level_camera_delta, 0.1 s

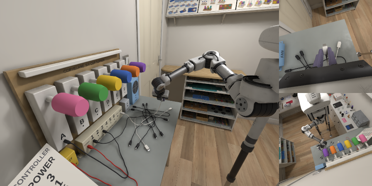R 163 460 843, 25 79 56, 91 0 -41, 16. Base. Camera 1391, -1 43 90, 100 2 0

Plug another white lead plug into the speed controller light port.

R462476479500471500484 B500500500
